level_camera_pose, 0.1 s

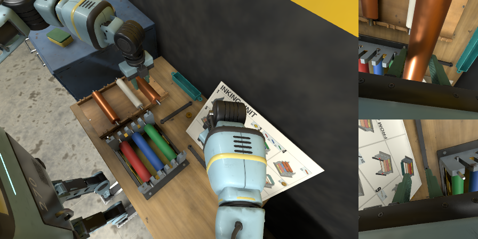R 135 566 192, 0 100 -1, -79 0 -61, 29. L -130 544 433, 0 100 0, 77 0 64, 44. Base. Camera 744, 4 89 45, 100 -4 0
R534642298500600499421500439029 L467636358500600500577500564044 B500500500

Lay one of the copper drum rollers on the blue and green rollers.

R534641298501600499421500438029 L467636344500600500577500564034
